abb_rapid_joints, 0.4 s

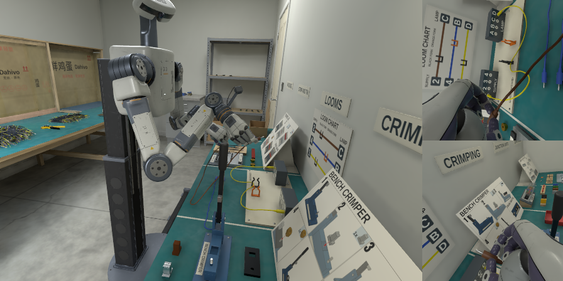R joints 16 8 -32 127 -40 -106 109, 523 -173 1087, 74 12 -66, 16 -99 1, 1, tips 18 35 106, 19 55 108, 7 45 62, -11 44 56, -22 42 51. L joints -6 29 -45 138 -23 -81 5, 374 140 947, 36 43 -83, -81 59 -4, 1, tips 18 -35 106, 18 -57 108, 7 -45 63, -10 -43 56, -22 -42 51. Torso joints 813. Base. Camera 476 -953 1333, -15 94 -31, 99 17 4
T_ROB_R: MoveAbsJ [15.6,7.7,-32.4,127.3,-40.2,-105.9,108.7], vmax, fine, tool0;
T_ROB_R: g_MoveTo 0.6;
T_ROB_R: Set_thumb [18.2,34.6,106.1];
T_ROB_R: Set_index [18.6,55.5,107.9];
T_ROB_R: Set_middle [6.7,44.8,62.1];
T_ROB_R: Set_ring [-10.6,43.6,55.5];
T_ROB_R: Set_little [-22.2,41.7,50.9];
T_ROB_L: MoveAbsJ [-5.6,28.9,-44.7,138.3,-23.1,-80.7,4.7], vmax, fine, tool0;
T_ROB_L: g_MoveTo 1.3;
T_ROB_L: Set_thumb [17.6,-34.9,106.4];
T_ROB_L: Set_index [18.2,-57.3,108.3];
T_ROB_L: Set_middle [6.7,-45.0,63.1];
T_ROB_L: Set_ring [-10.2,-43.3,55.8];
T_ROB_L: Set_little [-22.1,-42.4,50.7];
Set_torso [812.7];
Set_base [0.0,0.0,0.0];

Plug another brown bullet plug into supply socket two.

T_ROB_R: MoveAbsJ [20.5,6.3,-30.0,123.5,-40.0,-105.3,108.8], vmax, fine, tool0;
T_ROB_R: g_MoveTo 0.4;
T_ROB_R: Set_thumb [19.3,40.8,103.8];
T_ROB_R: Set_index [20.2,47.7,103.0];
T_ROB_R: Set_middle [6.7,44.9,62.0];
T_ROB_R: Set_ring [-10.8,43.9,55.1];
T_ROB_R: Set_little [-21.5,41.7,51.6];
T_ROB_L: MoveAbsJ [11.4,34.6,-36.6,138.1,8.3,-79.1,-8.0], vmax, fine, tool0;
T_ROB_L: g_MoveTo 0.0;
T_ROB_L: Set_thumb [20.6,-52.9,95.4];
T_ROB_L: Set_index [22.2,-41.3,97.3];
T_ROB_L: Set_middle [6.7,-45.0,63.0];
T_ROB_L: Set_ring [-10.6,-43.0,56.4];
T_ROB_L: Set_little [-21.7,-42.4,50.7];
Set_torso [813.7];
